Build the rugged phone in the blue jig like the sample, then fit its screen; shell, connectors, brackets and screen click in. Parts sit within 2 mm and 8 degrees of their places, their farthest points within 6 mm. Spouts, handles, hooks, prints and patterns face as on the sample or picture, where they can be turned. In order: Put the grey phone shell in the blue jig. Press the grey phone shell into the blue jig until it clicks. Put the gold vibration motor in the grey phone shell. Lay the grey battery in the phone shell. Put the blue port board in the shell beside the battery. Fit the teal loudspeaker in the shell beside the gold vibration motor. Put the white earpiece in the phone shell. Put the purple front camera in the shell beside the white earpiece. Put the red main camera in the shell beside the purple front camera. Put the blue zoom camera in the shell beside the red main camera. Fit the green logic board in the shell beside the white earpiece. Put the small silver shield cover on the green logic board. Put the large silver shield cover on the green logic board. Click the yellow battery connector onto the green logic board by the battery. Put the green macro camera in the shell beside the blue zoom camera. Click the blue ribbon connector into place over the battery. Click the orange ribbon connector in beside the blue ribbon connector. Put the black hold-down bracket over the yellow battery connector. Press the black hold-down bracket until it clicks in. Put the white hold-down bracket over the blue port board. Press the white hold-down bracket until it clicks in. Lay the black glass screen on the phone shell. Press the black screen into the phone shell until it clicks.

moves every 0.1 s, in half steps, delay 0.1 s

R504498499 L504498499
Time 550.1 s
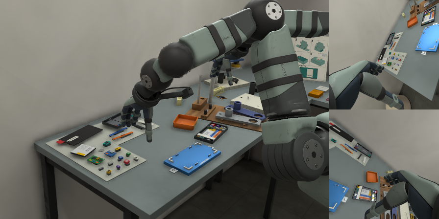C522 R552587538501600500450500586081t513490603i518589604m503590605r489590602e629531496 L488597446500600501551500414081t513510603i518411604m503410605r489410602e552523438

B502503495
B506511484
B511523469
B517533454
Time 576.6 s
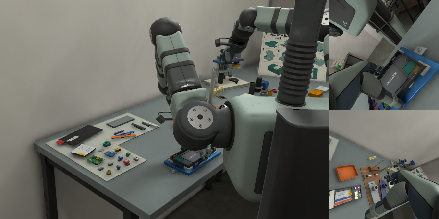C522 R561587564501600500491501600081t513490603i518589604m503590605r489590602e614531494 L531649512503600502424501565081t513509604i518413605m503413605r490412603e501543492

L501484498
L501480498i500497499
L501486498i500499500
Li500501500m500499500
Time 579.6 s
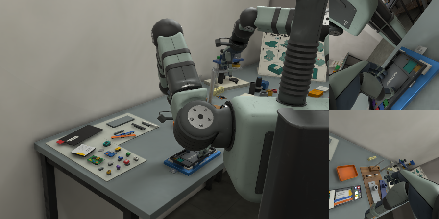C522 R561587563501600500491500600081t513490603i518589604m503590605r489590602e613531494 L531649513502600500425502566035t513484604i518436605m503436604r490435602e502544494

Lt499505501m500499502
hold
L498520500t498506501m500499502
L498508500
L498490499t498507501
L498464499t498508501
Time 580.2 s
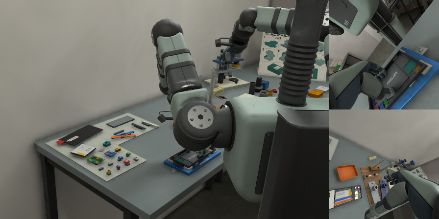C522 R561587564501600500491500600081t513490603i518589604m503590605r489590602e613532494 L531649513501600499424502565035t513483604i518436605m504435606r490435602e502544493

L500440498m500500499e492464469
L503440495t500499500e490470469
L503454495t501496499
L501476498
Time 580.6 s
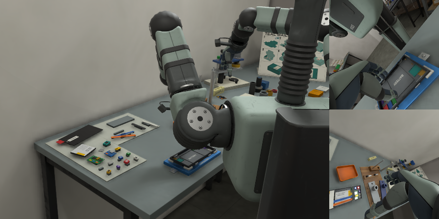C522 R561587564501600500491500600081t513490603i518589604m503590605r489590602e614531493 L531639513500600500424500565042t512490605i518436605m504435606r490435602e501537487

hold
Lm500501500
hold
hold
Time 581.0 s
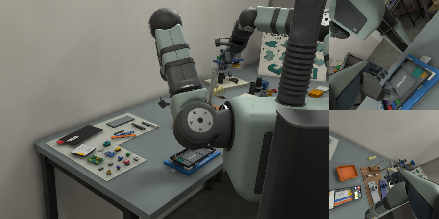C522 R561587564501600499491501600081t513490603i518589604m503590605r489590602e613531494 L531636513500600499424500565038t512486604i518436605m504435606r490435602e501536486

hold
R503496497 L501494498
R501486498e499490502 L501486498e499490504
R501472498e497474505 L501472498e499476504
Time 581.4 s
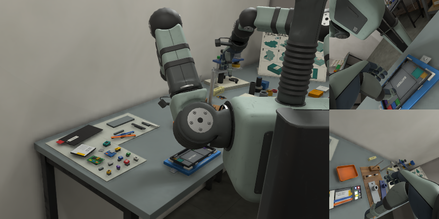C522 R561587564501600500491500600081t513490603i518589604m503590605r489590602e613531493 L530636513500600499424500565038t512486604i518436605m504436606r490435602e500535485

R501460498e497464503 L501460498e499464504
R503452497e496460501 L501450498e498460500
R503448497e496460499 L501448498e500458498
R503454497e496462501 L502454500e500462502
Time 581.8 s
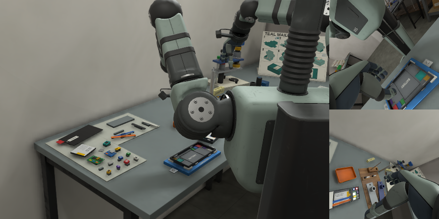C522 R561578564501600500491501600081t513490603i518589604m503590605r489590602e613523493 L530627513500600499424500565038t512486604i518436605m504436606r490435602e500527485

R501460498e497464503 L502460500e499466504
R502462500e497464503 L502462500e499466504
R501462498e499464502 L501462498e501464504
R503462497e499464504 L503462497e501466504
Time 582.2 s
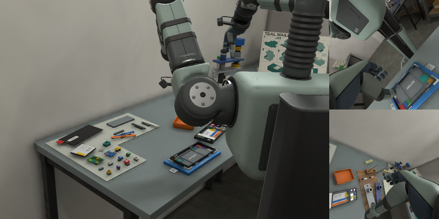C522 R561569564501600500491501600081t513490603i518589604m503590605r489590602e613514493 L530618513500600499424500565038t512486604i518436605m504436606r490435602e500518485

R503460497e499464504 L503462497e499464504
R503458497e497462503 L501458498e499462504
R501458498e497462503 L501458498e501462504
R501464498e499464504 L501464498e501466506
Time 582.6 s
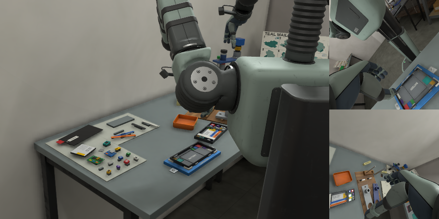C522 R561560564501600500491501600081t513490603i518589604m503590605r489590602e613505493 L531609513500600499424500565038t512486604i518436605m504436606r490435602e500509485

R501478498e500470508 L501476498e500474510
R503492497
hold
hold
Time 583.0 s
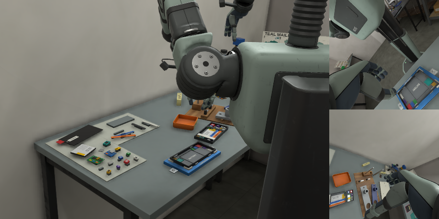C522 R561555564501600500491500600081t513490603i518589604m503590605r489590602e614499494 L530604513500600499424500565038t512486604i518436605m504436606r490435602e500503486

hold
hold
hold
Lt500503501i499496501m500504498r500502500
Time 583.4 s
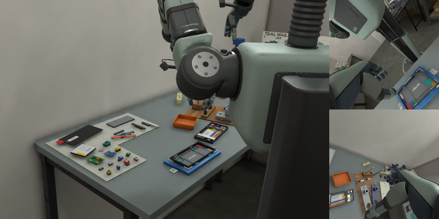C522 R561555564501600500491501600081t513490603i518589604m503590605r489590602e614499493 L530604513500600499424500565038t512486604i518436605m504436606r490435602e500503486

Lt500511501i498487501m500518488r500514494
Lt500518500i496480499m501524474r501526480
Lt500520498i496481497m502521465r502528461
Lm501509474r501515464
